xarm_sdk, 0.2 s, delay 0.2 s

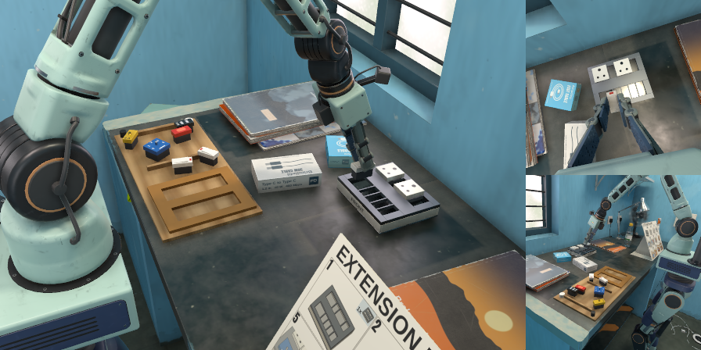R 595 128 118, 39 0 -92, -1 -100 -1, 21. Base. Camera 63 -614 705, 32 75 -58, 92 -40 0
arm.set_servo_cartesian([594.8, 128.0, 117.6, -179.5, -22.9, -1.0])
arm.set_gripper_position(128)
base.move(0.0, 0.0, 0.0)

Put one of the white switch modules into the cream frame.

arm.set_servo_cartesian([611.4, 117.5, 89.6, -179.8, -23.5, -0.3])
arm.set_gripper_position(63)
base.move(-0.1, 0.1, 0.0)
